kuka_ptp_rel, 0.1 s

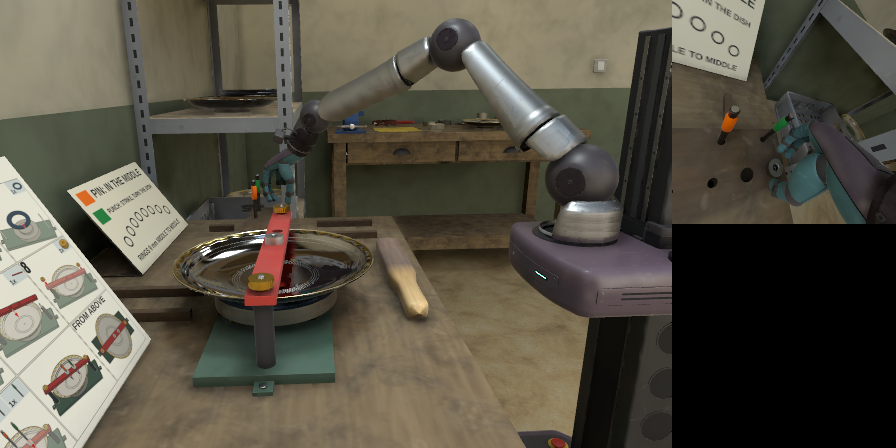R joints 46 48 15 67 -22 29 15, 617 -410 867, 0 0 -100, 78 -62 0, 38, tips 15 20 124, 24 73 125, 6 73 126, -10 40 66, -22 39 59. Torso joints 570. Base. Camera 530 814 1147, -5 -96 -28, -100 5 -1

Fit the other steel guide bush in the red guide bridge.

PTP_REL {A1 -0.05, A2 0.25, A3 -0.15, A4 0.13, A5 -0.04, A6 -0.40, A7 0.07}
GRIP(30.1)
SET_thumb({thumb_x 0.1, thumb_y 1.7, thumb_z 0.0})
SET_index({index_x 0.0, index_y -2.4, index_z 0.0})
SET_middle({middle_x -0.5, middle_y -2.9, middle_z -0.4})
